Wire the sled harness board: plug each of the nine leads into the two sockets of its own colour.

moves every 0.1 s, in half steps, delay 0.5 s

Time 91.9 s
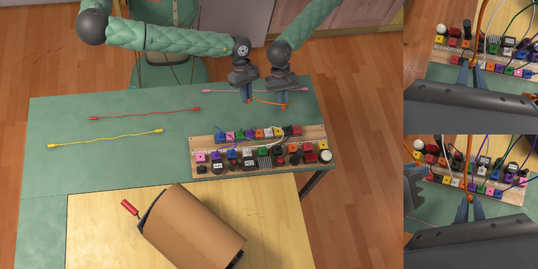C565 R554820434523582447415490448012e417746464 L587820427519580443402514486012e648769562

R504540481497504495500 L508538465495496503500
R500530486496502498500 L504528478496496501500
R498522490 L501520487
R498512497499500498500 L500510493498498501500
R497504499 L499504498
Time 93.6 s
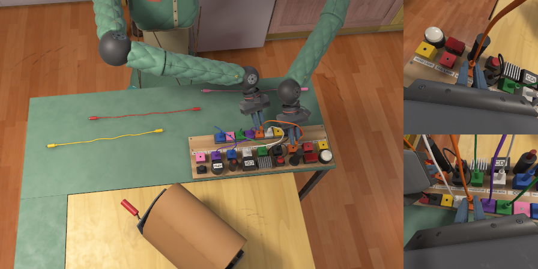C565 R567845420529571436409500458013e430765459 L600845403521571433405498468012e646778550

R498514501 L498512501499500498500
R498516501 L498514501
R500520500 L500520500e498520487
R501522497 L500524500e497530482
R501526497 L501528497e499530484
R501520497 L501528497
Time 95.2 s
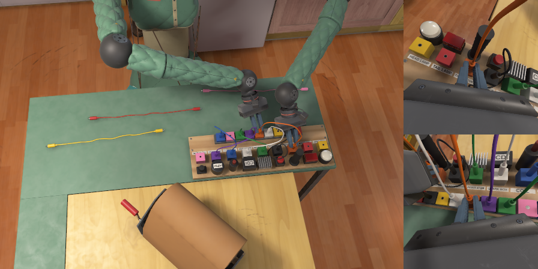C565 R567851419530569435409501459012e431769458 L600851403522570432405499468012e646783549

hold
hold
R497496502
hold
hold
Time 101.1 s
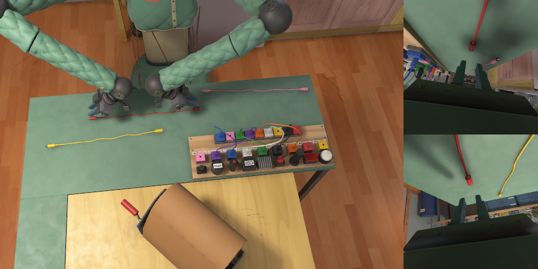C565 R392851441430571493510500400023e329748485 L503851454571570508488500599023e569751483

R502548496 L502548496
R502540499 L500542500
R501524502 L501526502
R502508503 L502508503
L502502503498500501500
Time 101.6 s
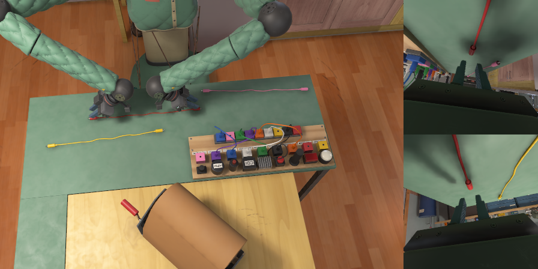C565 R393855441430571493511500401023e330749484 L503855453570571508489499599023e569753482

R502496503
R501498502500498500477 L501498502500500500477
hold
hold
hold
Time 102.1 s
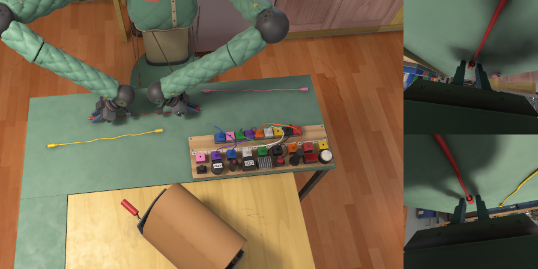C565 R393863440430571492511500401023e332754480 L503863452570571508489500599023e568758480

R502496503
hold
hold
hold
R501492502 L502494503
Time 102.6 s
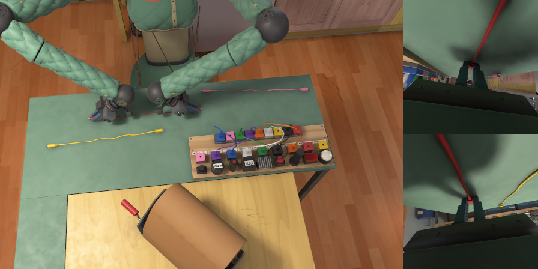C565 R393863440430571492512500401013e331754480 L503863452570571508489500599013e568758480

R504486502 L502488503498500501500
R512478504499502498500 L504478502
R522468504 L508468502498498504500
R537458504497504495500e524484493 L517458500496496505500
R551452504494506492500 L528452498493496507500
R568446504493508490500 L539448500492494510500e550476534
R583442504493510486500 L548442499492492513500e561476543
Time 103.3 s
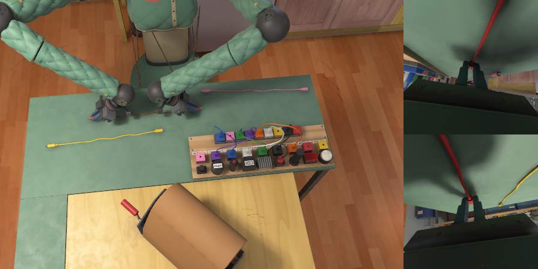C565 R393862440430571492512500401013e331754480 L503862452570571507489500599013e568757480

R597440503490512482500 L555440496489490515500e577482551
R610440504489512481500 L564440494487488516500e588486561
R620444505488514479500 L573444496486488519500e593494567
R627448504487516477500 L579446494485488520500e596502572
R627452504487516477500 L579450494485488520500e593508574
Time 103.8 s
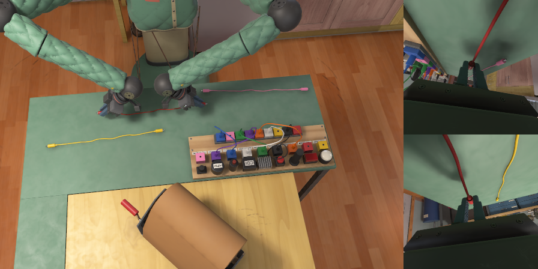C565 R406850441435575492507495400013e336748480 L510850452565576506485504599013e578751487

R629454503487516477500 L579454494485486520500e587512576
R627458504486514476500 L578456493485486520500
R632458504486514476500e579492477 L579456491483486521500
R630462502486516476500e583492479 L579460491483488521500
R629466503487516475500e584496481 L579464494485488520500
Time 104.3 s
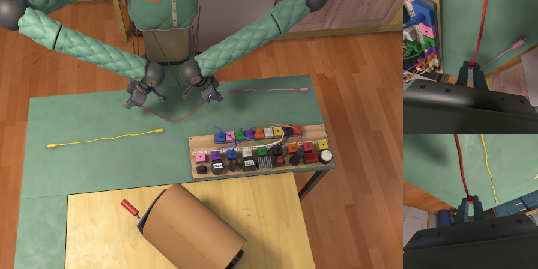C565 R437836441449585491491484402013e350741476 L528835450550586502473513595013e602746505

R630470502486516473500e582500482 L578468493483486521500
R630472502485516474500e588502483 L578468490483486521500
R628474502486516476500e589506485 L579472491483486521500
R629476501486514476500e593506487 L578476493483486521500
R634478500485516474500e597508489 L579478491483486521500
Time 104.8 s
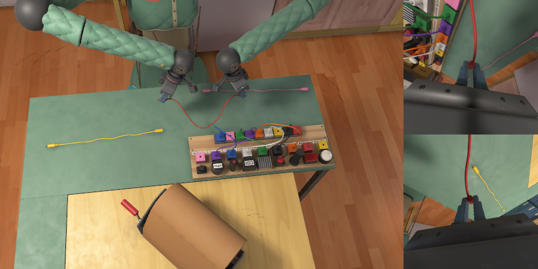C565 R473825442466593486473476407013e370736472 L550825447532595494459519589013e626751529

R632480501485516474500e598508493 L581478490485486520500
R634484500485516474500e603512497 L581480490483486521500
R635484502485516474500e605512500 L581482490482486523500
R635486502485516474500e607516504 L582486492483486521500
R632488501485516474500e607518506 L582488492483486521500
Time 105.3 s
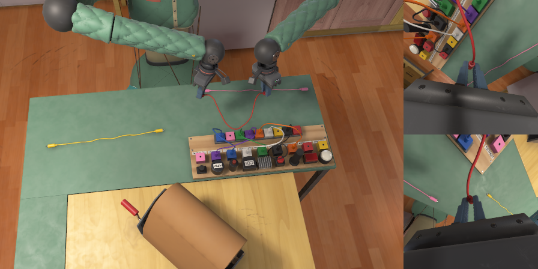C565 R509819442484596477454472416013e393734469 L572818445513598483443522579013e642762552

R631492499485516474500e610520511 L581490490483486521500
R630494498483516473500e613522516 L580492489483486521500
R630500495483516473500e616530520 L576498484482486523500
R625506491483516475500e614538521 L569506477482486523500
R618516484483516475500e611546520 L559516466483486521500
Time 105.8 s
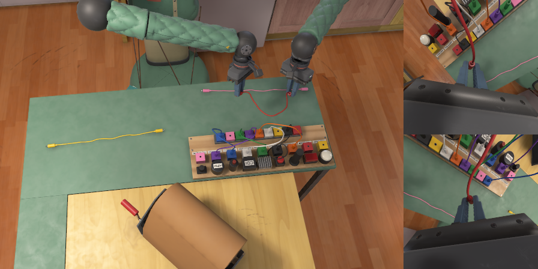C565 R546815442502594466435475428013e419734470 L595815442496595469429520567013e651775570

R603528477485514474500e600550518 L545526456485486520500
R583538469486514476500 L526536446485488517500
R571546465485514479500 L513546435485488517500
R556556461487512482500e565586496 L500554430486490515500
R540562460489510484500e550598485 L488560430487492514500
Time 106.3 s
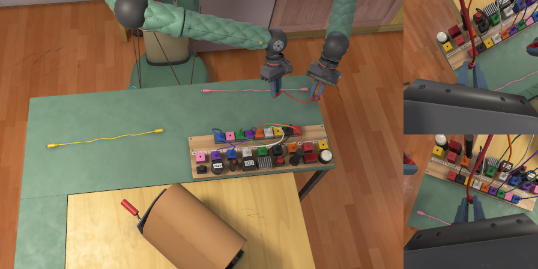C565 R582816441516586452420483442013e446738476 L616816436482586453417513555013e655786583

R523562460491508487500e535598481 L480560436491492511500
R513558466493506490500e526602477 L476558441494494509500
R506550474494504492500e520584484 L475548454495496506500
R502540479494502495500e522564492 L479536466495496503500
R499526488496502498500e519552496 L486524480497498502500
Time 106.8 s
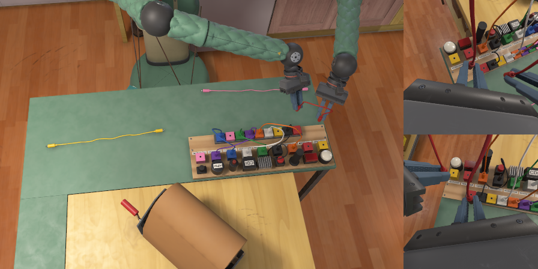C565 R603829432525576440411493454013e466751478 L622828420474576440411505545013e655788579

R498520494499502498500e515554494 L490518490
R498510497e511548495 L494510495
Re511546495 L496504498
R496498501
R497498502 L497496502
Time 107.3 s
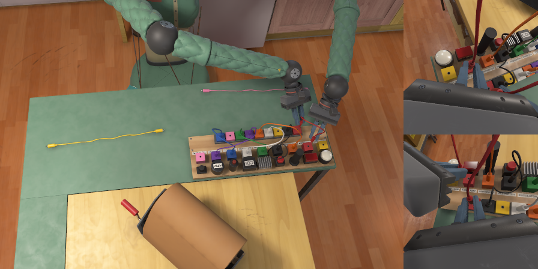C565 R607843424528571435409498458013e469768474 L617842406472571435408501540013e653788568

hold
L497496502498500501500
L497496502
hold
hold
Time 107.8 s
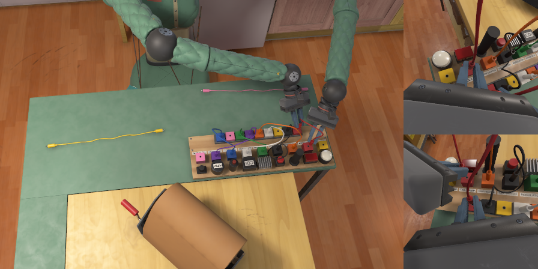C565 R607846423528571435409498459013e468775471 L617845405472571435409500540013e652789565

hold
R494496502 L495494503
R492496503 L492492503
hold
hold
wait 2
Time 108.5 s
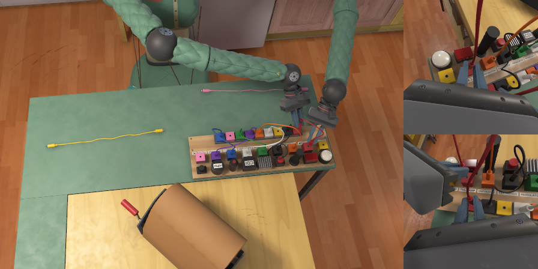C565 R607846423528571435409498459013e468775471 L617845405471570435409500540013e652789565

R498500504498500497500 L497504502
R499504506497500495500 L498510501498500501500
R498510504 L498512501
R498512501 L498514501498500501500
R498516501 L498516501
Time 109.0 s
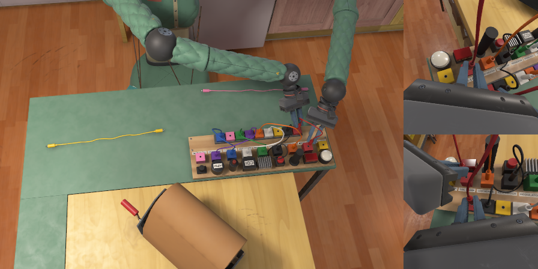C565 R606846423528571435409498459013e468775471 L616845405471570435409500540013e652789565

R500518500 L498518501
R500524500 L500524500e494504477
R501528497 L501528497
R502526496
hold
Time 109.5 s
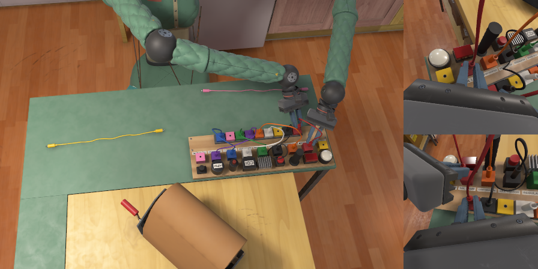C565 R607849424529569434409499459013e468776471 L616849405471569434409500540013e652790565

R502512499 L500512500
R500506500 L500506500
R498500501 L498500501
R497494502e511504505 L497494502
hold
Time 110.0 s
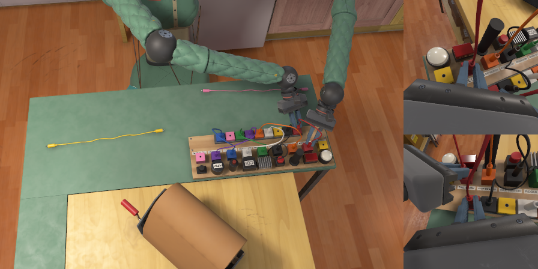C565 R607851424529568433409499459013e469779471 L616851405470568433409500541013e652791564

hold
L498494504
hold
R497494502500500500510 L498494504500500500510
hold
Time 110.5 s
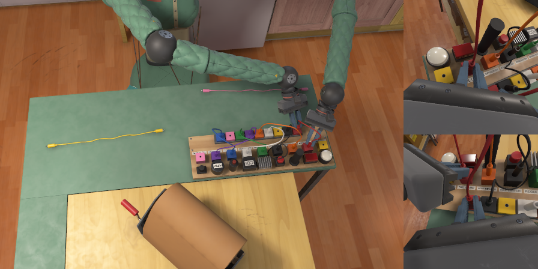C565 R607851424529569434409499459013e468778471 L616851405470569434409499541013e652791565

hold
hold
hold
hold
hold
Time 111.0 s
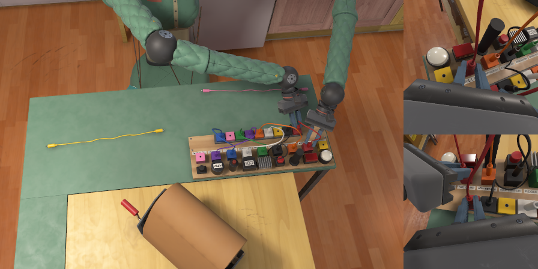C565 R607851424529569434409499459013e468777471 L616850405470569434409499541023e652790565

R496494505 L498494504
R496490508 L498488508
R495482513 L503478518
R491476518 L508470526
R489468522 L515460539
R488464525 L515448550
R485458527e498484504 L515436557502500499500
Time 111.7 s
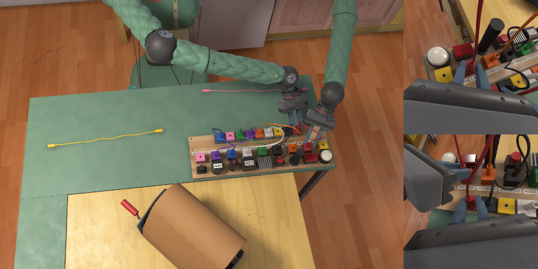C565 R606850424529569434409499459023e468777471 L616850405470569434409499541023e652790565

R476454529501498502500e494478502 L513432564
R461454525502496506500e479478495 L505430567504502495500
R447462522504494509500e469480490 L491438565504504492500
R431468513507494510500e455480485 L477448555508506490500
R418476508508492512500e445484480 L464460547509508489500
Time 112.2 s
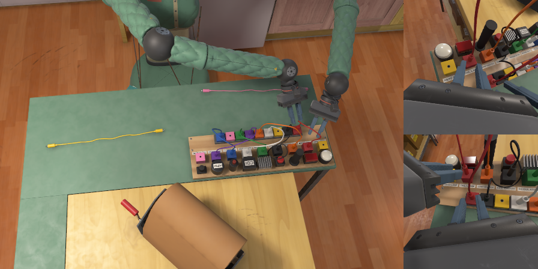C565 R605844429529569434409499459023e465772470 L620842413470569434409499540023e654791575

R403486501509490516500e432488476 L449474535513510486500
R391494497511488519500e424492475 L433488527513510484500
R379502494512486521500e414494474 L421498516515510483500
R372506491513486523500e410498475 L416506509516512481500
R368510489512486524500e408500479 L412512503515512480500
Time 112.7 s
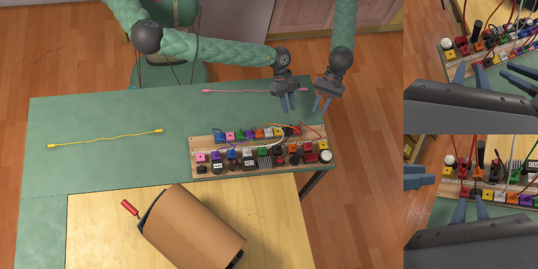C565 R594834434527573437410495456023e455762468 L620826429473573437410503543023e656793588

R367512487512484524500e408502483 L411516501515512480500e482456425
R364514487514484524500e408504486 L408518500516512481500e477454418
R367512487514486524500e410506489 L410514499516512481500e472454414
R366512488514486524500e411508494 L410518499515512480500e468456408
R363512488513486525500e410508497 L410516499515512480500e461456405
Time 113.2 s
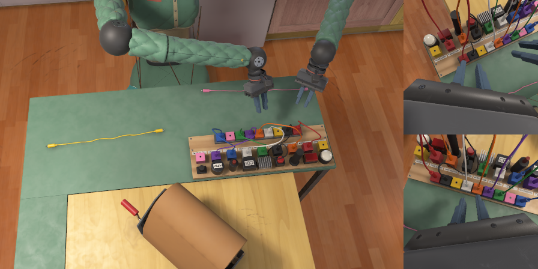C565 R564833433521582447418485445023e429756462 L602824435479584449415510552023e655788582

R362510486512484524500e412508500 L410516499515512480500e456456401
R363508485513484523500e413508504 L408516498515512480500e449456399
R366508486514486524500e420508507 L411516498515512480500e444458398
R363508485513486525500e422508510 L411514498516512481500e436460396
R366506486512486524500e426508512 L412514495516512481500e431464397
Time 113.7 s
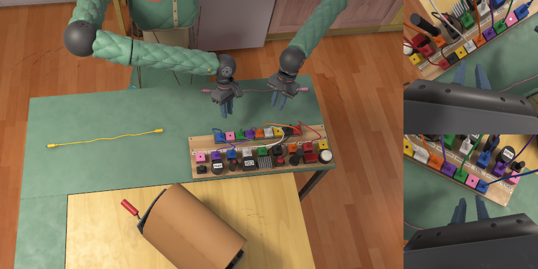C565 R529837430509591459431476432023e401754459 L579829435491593464424517562023e649776563

R366508486512486524500e425510515 L412514495515512480500e423468395
R363506485513484525500e427510517 L409514495515512480500e416468396
R363506485514484524500e430510519 L410514497515512480500e411472399
R366504486513486523500e433508519 L412514495515512480500e407478401
R366506486512486524500e435510523 L412514495515512480500e401484403
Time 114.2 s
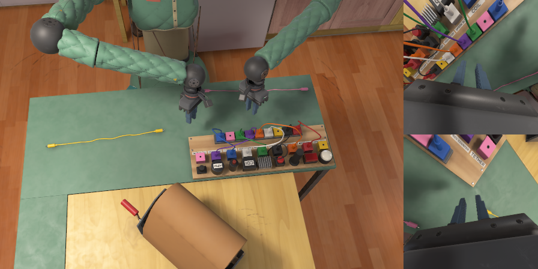C565 R493840426494595470447472420023e376753462 L555834433505597478435520573023e636763538

R366506486512486524500e440510522 L412514495515512480500e397488408
R366506486512486524500e443510523 L414514496515512480500e394494413
R368506485512486524500e444510524 L413512494516510481500e389498417
R369508486512484524500e448512524 L412512495516510481500e385504422
R366508486512484524500e449512525 L412512495515512480500e380508425
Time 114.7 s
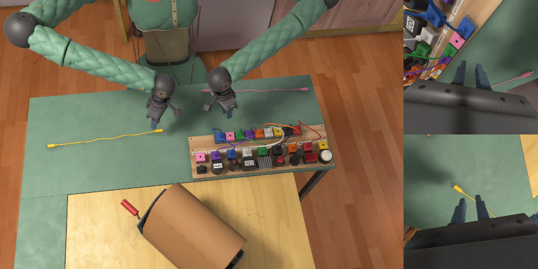C565 R457842421478595480466473410023e353753469 L531839432522597490448520583023e615754514

R369508486512486524500e454512525 L413512494514512481500e383512433
R370508485512486524500e457514522 L414512496514512481500e382518438
R372508484512486524500e460514523 L416512495514512481500e380522442
R373508486512486524500e462516522 L419512495515512483500e380526449
R378508485510486522500e453542520 L421512494515512483500e382530455
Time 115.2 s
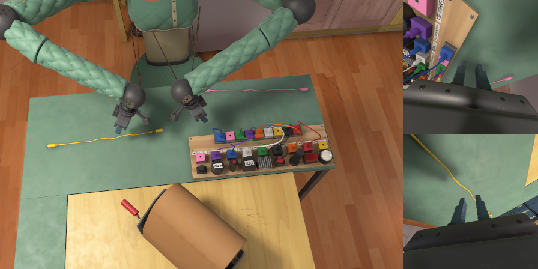C565 R421845417460591486484478404023e335754478 L507844430539592502460515590023e587750493

R388508485510486522500e455548519 L426510495513510484500e388532461
R397508488509488520500e467532516 L433508498511508485500
R417502489507490517500e481514511 L447506498510508486500
R434500492506492513500 L457504498508508490500
R451500495504494509500e486526505 L467502498505506494500e435520487
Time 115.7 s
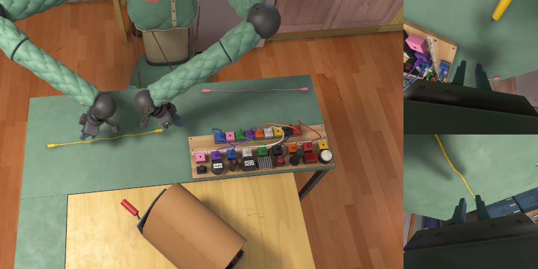C565 R385849412444582489501488401023e320756487 L484848428556582508473509596023e556751478

R463500496503494508500e482538503 L476502500504504495500e441508495
R477498499e491530497 L486500500502502496500e450500498
R488498501 L494498502e463498499
R498496501499500503500
hold
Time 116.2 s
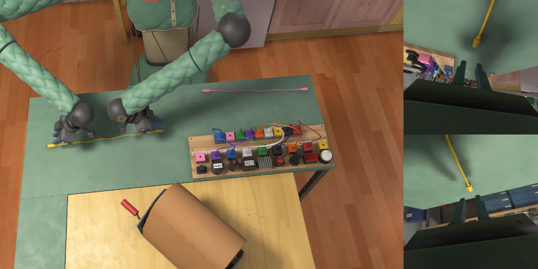C565 R360851409433573489513498401023e310763494 L467850426567573512481501598023e533756472

L501498502500500500500
hold
hold
hold
R504494502 L504496502
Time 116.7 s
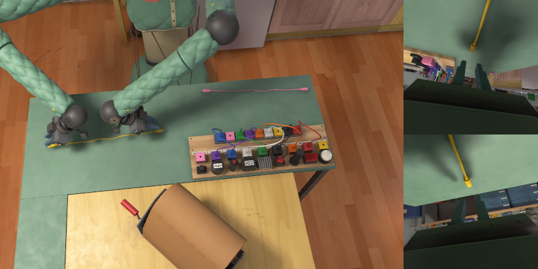C565 R353852408430571489516500401023e306767496 L463851426570570512483500599023e524753473

R506494501 L507498503
R506496501
L504498502
hold
hold
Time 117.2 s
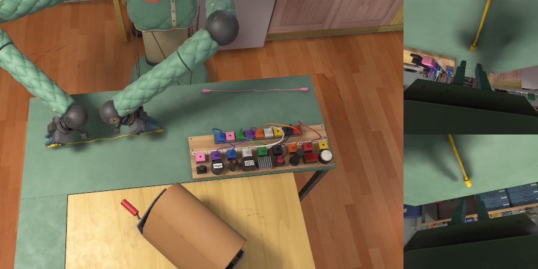C565 R353852408430571489516500401023e306767496 L462851426570570512483500599023e524753473

R501506502 L501508502
R502520503 L501522502
R502536503500498500500 L503538501500502500500
R501544502 L503546501e481538486
R501538502 L502540503
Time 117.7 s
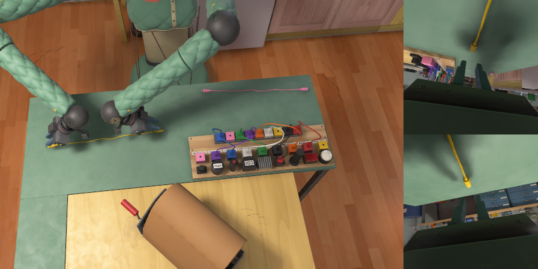C565 R354852408430571489516500401023e306767496 L463851426570570512483500599023e525753473

R501522502 L502524503498500501500
R502510503 L502510503
hold
hold
R502496503500500500477 L501496502500500500477
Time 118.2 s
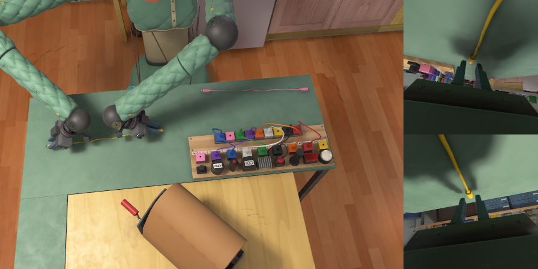C565 R354860408430571488516500401023e307770494 L463860426570570512484500599023e524758471

hold
R501496502
hold
hold
hold
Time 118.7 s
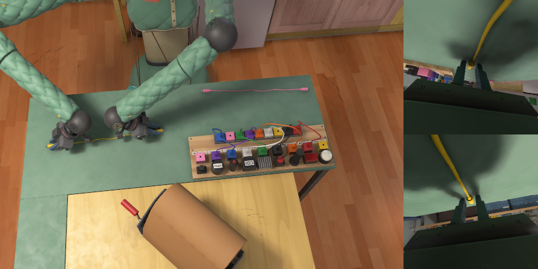C565 R354863408430571488516500401023e307772493 L463863426570571511484500599023e523760471

R502492503 L502494503
R502486503 L502488503
R511476505499500498500 L507478503498500501500
R521468505498502497500e512488492 L511468502497498502500
R535460508497504495500 L522460504496496505500
R548454510497506492500 L532456504495494506500
R564448512496508491500 L543452506493492507500e544474514
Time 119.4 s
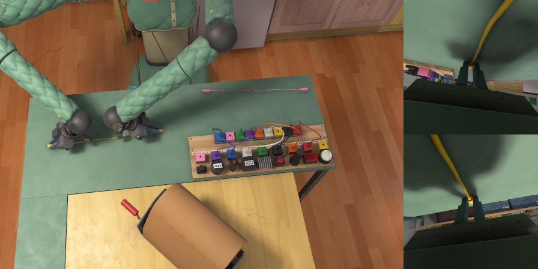C565 R354863408430571488516500401013e307772493 L463862426570571511484500599012e523760471

R578444514494508487500 L555446508490492510500e555464520
R592444517493510486500 L566442511488490511500
R603444519491512484500e542482469 L576442511486488512500
R615448518490514482500e548480464 L584448510486486515500
R619450520491514480500e548486464 L590454511484486516500
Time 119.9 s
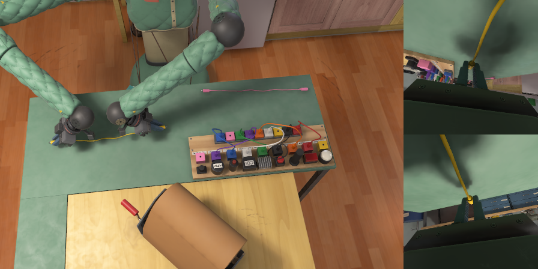C565 R361855409433573488514497401013e308768493 L468855426567573511481502598012e530754473

R621454521490514478500e553488464 L593454511483486517500
R624456521490514478500e557486463 L593456511483486517500
R624458521488514479500e560488461 L593458511484484516500
R623460519488514479500e563490461 L593460511483486514500
R626462520490514478500e568490461 L597462511481486515500
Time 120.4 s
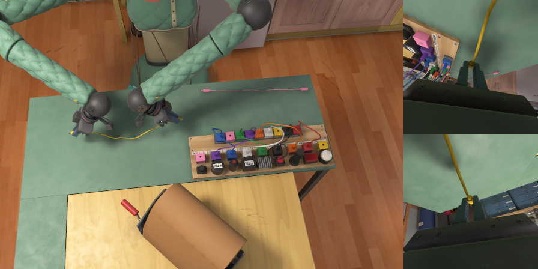C565 R386841413442581489503488401013e317762488 L486841428558581508471511595012e553742482

R627464522490514478500e570492461 L596464512483486517500
R630466522490514478500e573492462 L597464511483484517500
R630468519490516478500e576494462 L597468511483484517500
R626472517488516479500e577496464 L594472510483486514500
R627474519487514477500e579496467 L597476511483486514500
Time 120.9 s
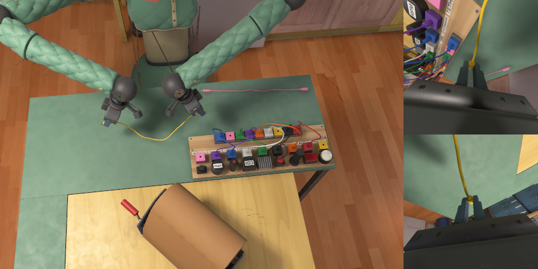C565 R419830418457589486487479403012e331756480 L510830430545590501456521588012e583735499

R629476521488514476500e580496469 L597476511483484517500
R626476520488514476500e582498470 L594478510483484517500
R626480520487514477500e586500472 L594478510481486515500
R626482520487514477500e589504475 L593482508481486515500e574570572
R627484519488514476500e593504477 L595482507481486515500e575588570
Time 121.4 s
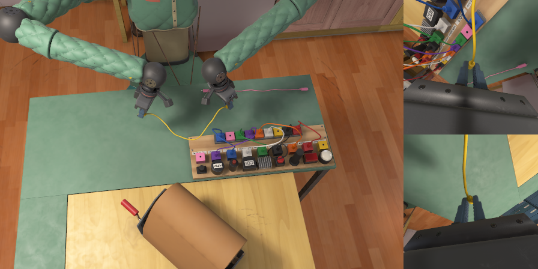C565 R453822423473595482469474409012e349752471 L536822433531595491442526577012e611738520

R629484518488514476500e596504477 L598486508483484517500e565580572
R627486519488514476500e598506481 L598486508481484518500e553564573
R626488520488514476500e599506485 L595486507481484515500e543558572
R626488520487516477500e604508489 L595488507481486515500e539558570
R627488519487516477500e609510493 L597490506481486515500e532558568
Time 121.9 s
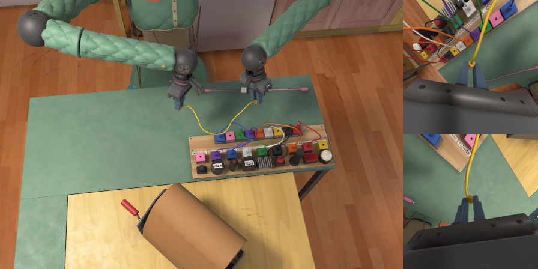C565 R489816428490596474451472417012e370749465 L563817435518596478427528563012e633750544

R627492519487514477500e609510495 L598492505480484516500e524556563
R627494519488514476500e612514500 L599494502481484518500e525556561
R624498514488514476500e612518503 L595500497481484518500e518552551
R622504508486516476500e611524506 L592506490481484515500e514546541
R610516501486516476500e604530506 L580516481481484515500e508536526
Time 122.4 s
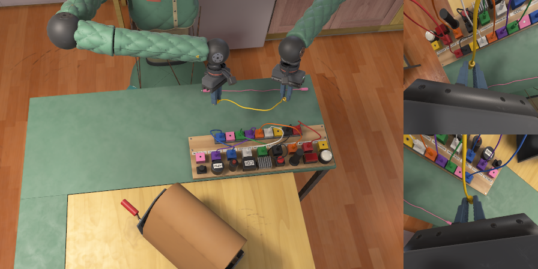C565 R524814432505593464435476428012e396748462 L590814436507593464415524547012e648768566

R600526494487514477500e597536506 L569524469481486515500
R585538482488512479500e586546504 L556536454481486515500
R571548475488512479500e574552502 L542548444483486514500
R553556468489512481500e565558499 L528556439485488513500
R542562466491510484500e557562497 L519560436486490512500
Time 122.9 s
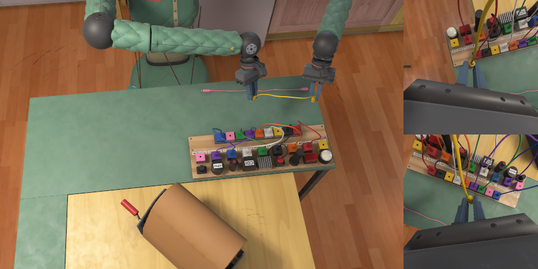C565 R559814436517586453421483441012e423749463 L617815435498586449406516531012e655783583

R528560466492508488500e541560496 L507558439488492508500
R516558467493508490500e535558495 L498556445490492507500
R507548475494506492500e525550495 L494546456493494505500
R502538482495504493500e521544495 L492538467495496503500e491506452
R499526488e518536497 L492526478497498502500e494514463
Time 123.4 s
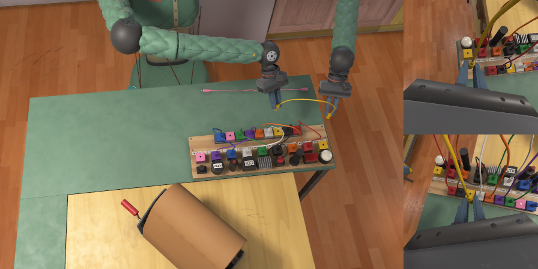C565 R582825431526577442412494453013e442758464 L631827423494577436402506517012e655787583

R498518494499500498500e516530499 L496518488e495516472
R499510498 L497508495
R498504501 L496504501
hold
hold
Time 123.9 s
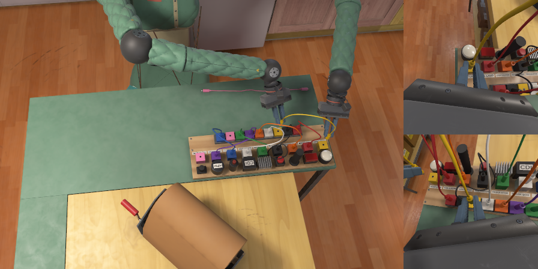C565 R587840423529571436409500459013e448769463 L633841409493571430401501510012e654787573

hold
hold
hold
hold
R497496502 L495494503
